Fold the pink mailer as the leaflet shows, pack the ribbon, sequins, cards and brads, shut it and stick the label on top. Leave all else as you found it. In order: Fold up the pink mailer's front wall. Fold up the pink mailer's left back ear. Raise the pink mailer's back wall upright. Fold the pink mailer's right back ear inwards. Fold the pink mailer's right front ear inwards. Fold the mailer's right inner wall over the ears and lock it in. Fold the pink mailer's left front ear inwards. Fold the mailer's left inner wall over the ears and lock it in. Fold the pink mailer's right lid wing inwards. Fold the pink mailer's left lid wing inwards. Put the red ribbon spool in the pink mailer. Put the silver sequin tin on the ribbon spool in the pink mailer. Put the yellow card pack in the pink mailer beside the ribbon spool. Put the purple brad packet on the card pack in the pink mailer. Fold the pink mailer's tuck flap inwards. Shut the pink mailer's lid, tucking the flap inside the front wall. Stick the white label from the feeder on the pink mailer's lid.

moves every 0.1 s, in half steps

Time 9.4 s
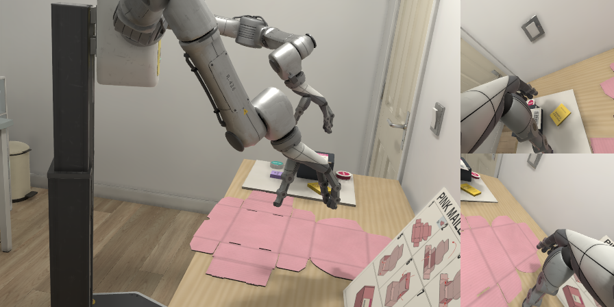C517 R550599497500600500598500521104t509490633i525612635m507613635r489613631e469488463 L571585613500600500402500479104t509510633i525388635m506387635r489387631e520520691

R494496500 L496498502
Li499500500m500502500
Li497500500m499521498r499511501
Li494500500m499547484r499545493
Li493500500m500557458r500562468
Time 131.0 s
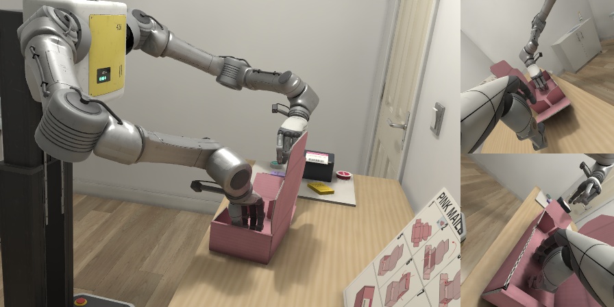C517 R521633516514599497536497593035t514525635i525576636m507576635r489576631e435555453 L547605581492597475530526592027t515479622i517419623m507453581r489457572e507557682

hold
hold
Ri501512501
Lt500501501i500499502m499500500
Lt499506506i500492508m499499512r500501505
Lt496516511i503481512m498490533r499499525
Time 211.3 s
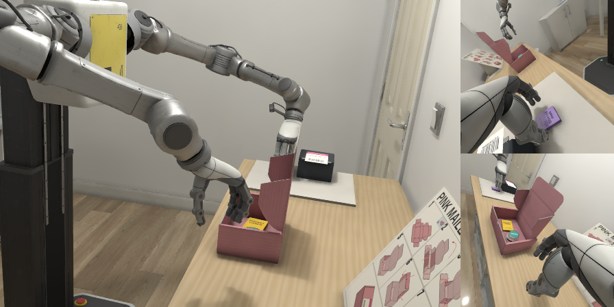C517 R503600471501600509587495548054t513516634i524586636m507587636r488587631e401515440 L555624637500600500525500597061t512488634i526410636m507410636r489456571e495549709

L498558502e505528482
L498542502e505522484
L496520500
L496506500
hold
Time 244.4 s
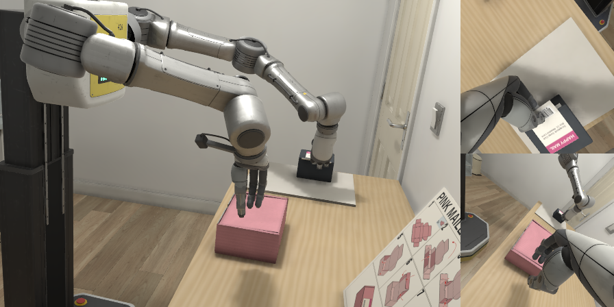C517 R517600486503600499523500597035t514525634i525576635m507576635r489577631e432518446 L584616632517557580512418556000t517458634i518447634m507453575r489456566e518537658

Lt502479491m500500497r500500497
L496498502t502479491m500500497r500499497
L496484502t502479491m500500497r500499497
L498470504t502479491m500500497r500499497
L498460506t502479492m500500497r500499498
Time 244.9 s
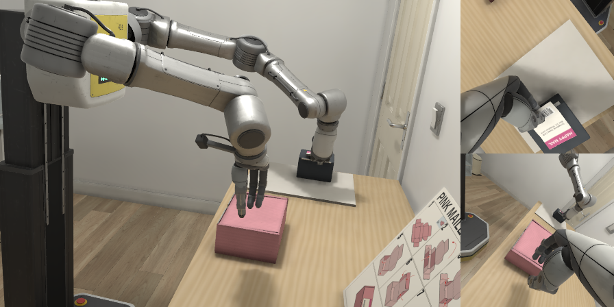C517 R517600486503600499523500597035t514525634i525576635m507576635r489577631e432518446 L584612632517557580512418556000t517458633i518447634m507452570r489455561e518535659

L499460510t502479492m500499498
L499460512t502479492r500499499
L501462514t502480492m500499499
L501464516t502480492
L501462516t502480492e502478502
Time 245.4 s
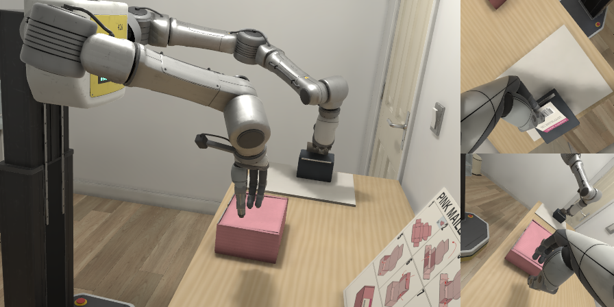C517 R517600486503600499523500597035t514525634i525576635m507576635r489577631e432518446 L584603634517558580512418556000t517458634i518447634m507451568r489454560e519530663

L501448522t502480492e502466506
L504434528t502480492
L504426532t502480492
L502432530t502480492
L501454520t502480492
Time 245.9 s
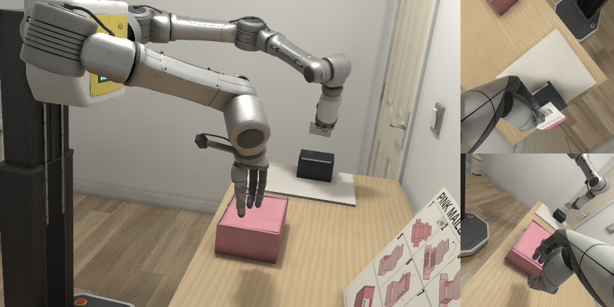C517 R516600486503600499523500597035t514525634i525576635m507576635r489577631e432518446 L585588640518558580512418556000t517458634i518447634m507451568r489454560e518520669

Lt502480492
Lt502480492
Lt502480492
L494500496502502500500t502480492
L474500462500516500500t502480492
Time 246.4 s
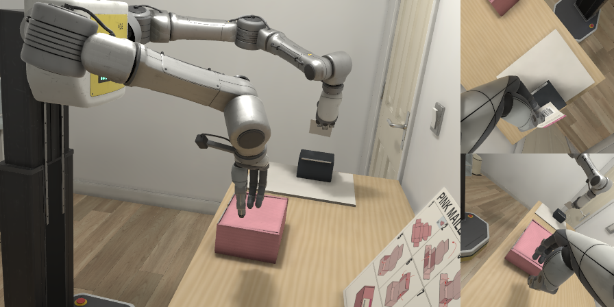C517 R517600486503600499523500597035t514525634i525576635m507576635r489577631e432518446 L585586640518557580513418556000t517458634i518447634m507451568r489454560e518519669

L453500421500530500500t502480492
L442500399500538500500t502480492
L442502397500538500500t502480492e506498466
L444504397500538500500t502480492e507498455
L444504399500538500500t502480492e507502451
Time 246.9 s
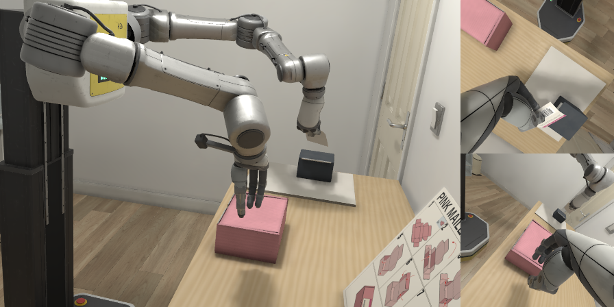C517 R516600485503600499523500597035t514525634i525576635m507576635r489577631e432518446 L573586616542557571529418549000t517458634i518447634m507451568r489454560e519517664

L444504401498540502500t502480492e507504447
L444500401498540502500t502480492
L444500401500538500500t502480492
L444502401500538500500t502480492
L446504401498538500500t502479492
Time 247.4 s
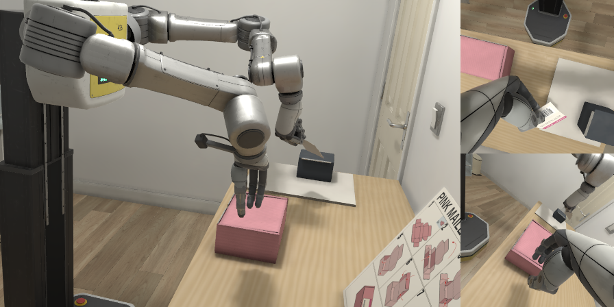C517 R516600485503600499523500597035t514525634i525576635m507576635r489577631e432518446 L559588586566557550546418534000t517458634i518447634m507451568r489454560e520518651

L446502403498540500500t502479492
L446502403500540500500t502480492
L444502403500540500500t502480492e494504430
L444502403498538500500t502480491e492502428
L446502403498538500500t502480491e488500429
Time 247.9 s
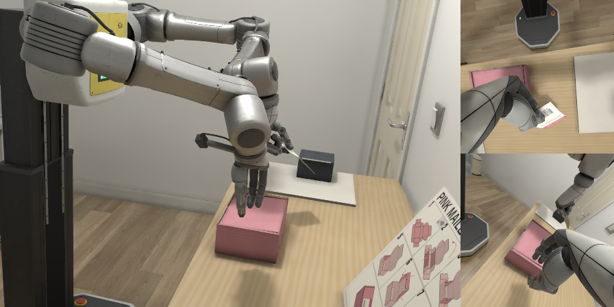C517 R517600486503600499523500597035t514525634i525576635m507576635r489577631e432517446 L545588558579557524555418516000t517458634i518447634m507451568r489454560e519519634

L448504403500540500500t502480492e486508429
L448502403500540500500t502480492e482512427
L448500403500540500500t502480492e480510427
L448500403498540500500t502480492e478508427
L448502405498538500500t502480492e474508427
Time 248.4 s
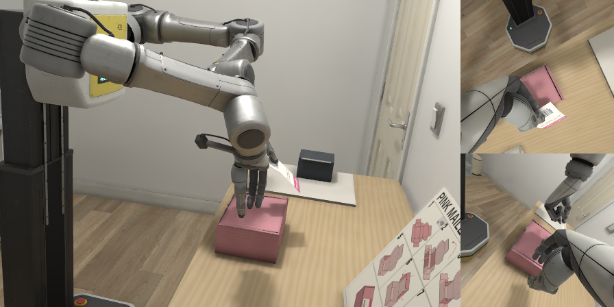C517 R517600485503600499523500597035t514525634i525576635m507576635r489577631e432518446 L532590531582557495557418496000t517458634i518447634m507451568r489454560e513520615

L453502411498536500500t502480492
L469500444500524500500t502480492
L487498481t502480492
L498498502498502500500t502480492
Lt502480492
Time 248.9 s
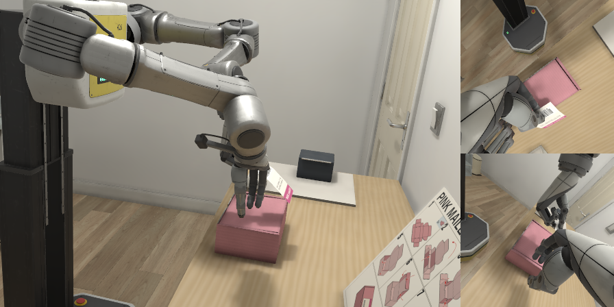C517 R517600486503600499523500597035t514525634i525576635m507576635r489577631e432518446 L527590520580557483556418488000t517458634i518447634m507451568r489454560e509521606

L498500506t502480492
L494514502t502480492
L492530500t502480492
L490540501t502480492
L490540503t502480492
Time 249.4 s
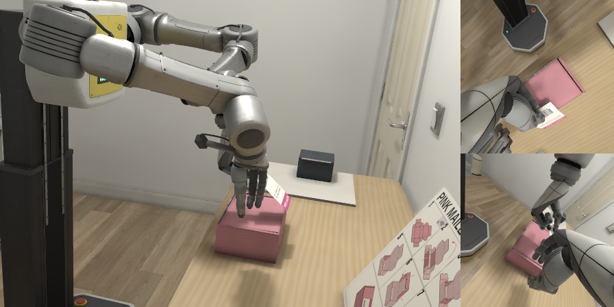C517 R516600485503600499523500597035t514525634i525576635m507576635r489577631e432518446 L526595520580557484556418488000t517458634i518447634m507451568r489454560e509524605

L484538505t502480492
L480534507t502480492
L476534507t502480492
L474534508t502480492
L474532508t502480492
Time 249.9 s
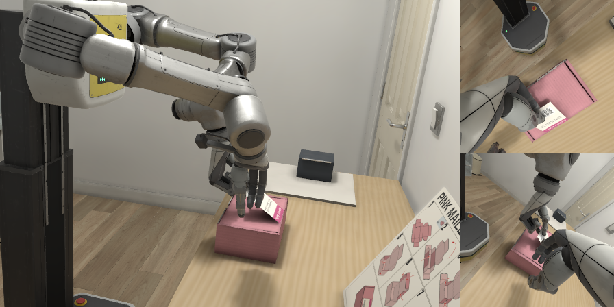C517 R516600486503600499523500597035t514525634i525576635m507576635r489577631e432518446 L522605521580557483556418488000t517458634i518447634m507451568r489454560e508531605

L474532508t502480492
L474532508t502480492
L474530508t502480492
L482518507t502480492
L492506504t502480492
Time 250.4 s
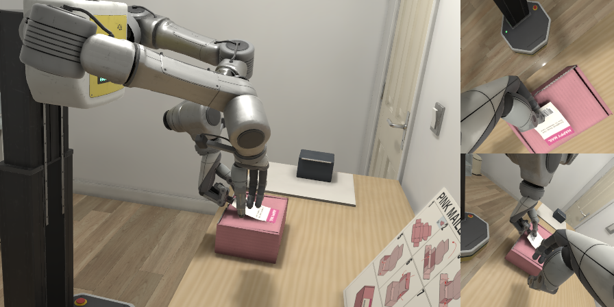C517 R516600485503600499523500597035t514525634i525576635m507576635r489577631e432518446 L516613522580557483556418488000t517458634i518447634m507451568r489454560e507536604

Lt502480492
Lt502480492
Lt502480492
Lt502480492
Lt502480492
L500496504t502480492
Lt502480492
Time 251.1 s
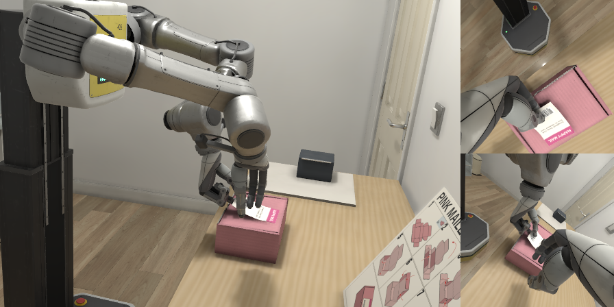C517 R517600485503600499523500597035t514525634i525576635m507576635r489577631e432518446 L516613522580557483556418488000t517458634i518447634m507451568r489454560e507536604

Lt502480492
L498498502t502480492
Lt502480492
R507502522500500504500 Lt502480492
R523508553503500514500e560510526 Lt502480492
R537514578503500522500 Lt502480492
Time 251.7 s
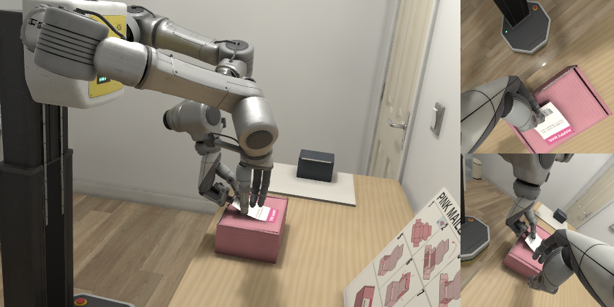C517 R519601492497600501523500597035t514525634i525576635m507576635r489577631e437519448 L516613522580557483556418488000t517458634i518447634m507451568r489454560e507536604

R543516586503500524500 Lt502480492
R539518586503500522500 Lt502480492
R535520584503502518500 Lt502480492
R527526583503502514500e565528550 Lt502480492
R521534581e555528547 Lt502480492
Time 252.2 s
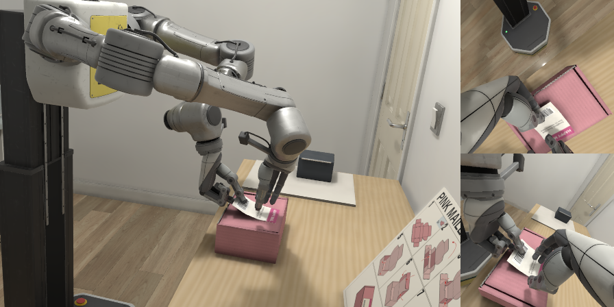C517 R528608513479598504524502597035t514525634i525576635m507576635r489577631e457525461 L516613522580557483556418488000t517458634i518447634m507451568r489454560e507536604

R514538563e542530538 Lt502480492
R504536534e523526523 Lt502480492
R498534508 Lt502480492
R498530498 Lt502480492
R496526502500500500500 Lt502480492
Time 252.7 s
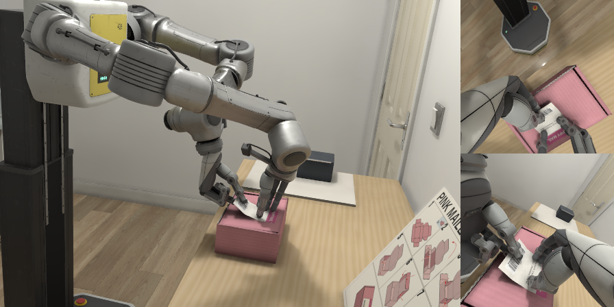C517 R530615520480598504524500597034t514525634i525575635m507575634r489575630e462531466 L516613522580557484556418488000t517458634i518447635m507451568r489454560e507536604

R496522500 Lt501480492
Ri500502501m500501502 Lt501480492i504520491
R496520498498500502500i500503501m500502502r499503502 Lt501480492
Ri500504501 Lt501480492
Rm499503502r499504502 Lt502479491
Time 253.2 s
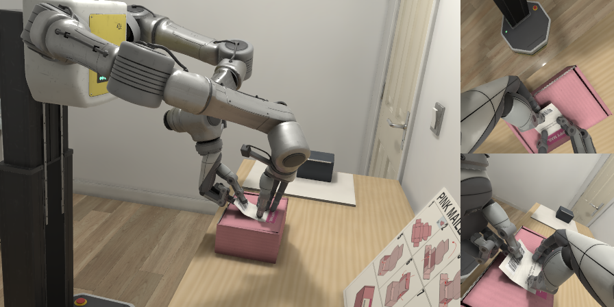C517 R530615520481598505524499597033t514525634i525574635m507575634r489575630e462532466 L516614522580557483556418488000t517458634i518447635m507451568r489454560e507536604

Rr499505502 Lt499509500i500499500
Ri500505501m499503502 Lt498511501i500499500
Rt500500501m499504503 Lt498512501
Rr499506503 Lt498513501i500501500
Ri500503501 Lt498512500
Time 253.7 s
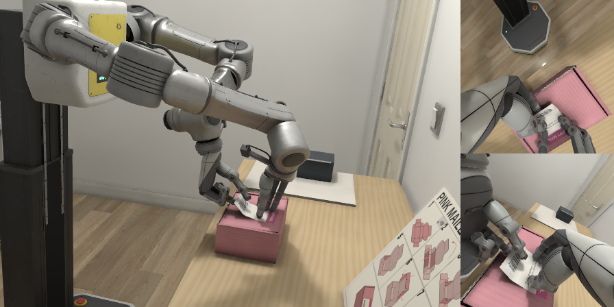C517 R530615520481598505524499597035t514525635i525579636m506575635r489575631e462532466 L516613522580557483556418488009t514474635i518445635m507451568r489454560e507536604

Ri500500501m499505503r499507503 Lt498512499
Ri500498500
Rr499508502
Ri500497499m500506503
Rt500499499r498508502
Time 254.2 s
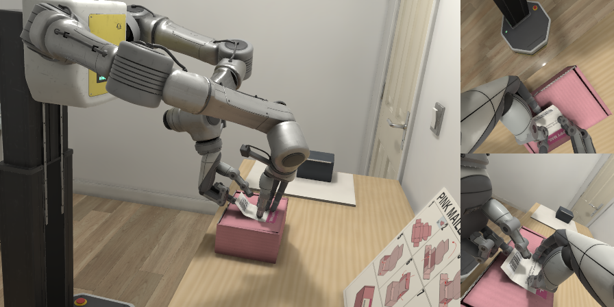C517 R530615520482598505524499597033t514526635i525576636m507575635r489575631e462532466 L516613522580557483556418488019t513483634i518446635m507451568r489454560e507536604

Rr498509503
Rm499506503
hold
Ri500501500m499507503 Lt500499500
hold
Rr499507502 L502500500
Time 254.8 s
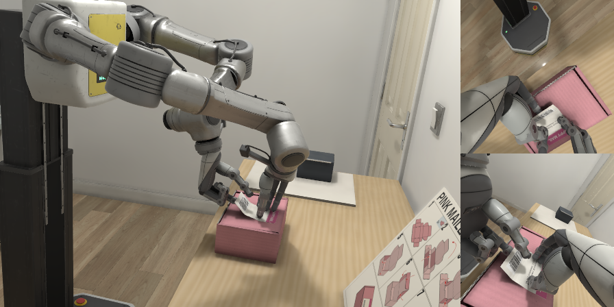C517 R530615520482598505524499597035t514525634i525576635m506575635r488577631e462532465 L516613522580557483556418488018t513483634i518446635m507451568r489454560e507536604

hold
hold
Rm500508502r500507502
hold
Rm500508503 L500500502
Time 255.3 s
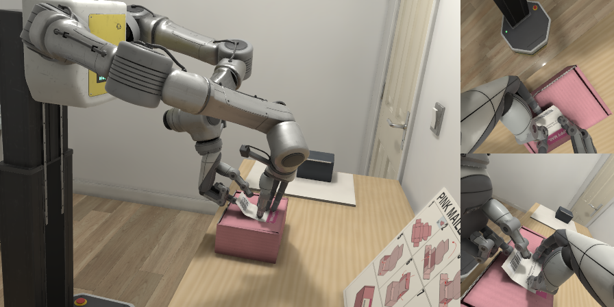C517 R530615520482598505524499597035t514525634i525577635m507576635r489577631e462532465 L516613522580557483556418488017t513483634i518447635m507451568r489454560e507536604

L498502502
L494502504
L490502505
L488502505
Ri500499500m499507503r499506502 L484502505
